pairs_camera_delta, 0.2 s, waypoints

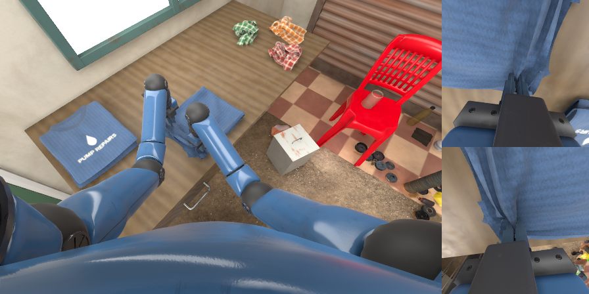R -77 -1 815, -1 47 88, 64 -68 37, 8. L -226 -114 877, 0 47 88, -64 68 -36, 8. Base. Camera 1539, 0 -47 -88

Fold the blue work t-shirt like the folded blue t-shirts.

R: position x=+1 y=+0 z=+1 rotation rx=-0.2 ry=+0.2 rz=+0.0 grip=-3 | L: position x=+0 y=+0 z=+1 rotation rx=-0.2 ry=+0.0 rz=+0.0 grip=+1 | base forward=+0 left=+0 turn_left=+0.0
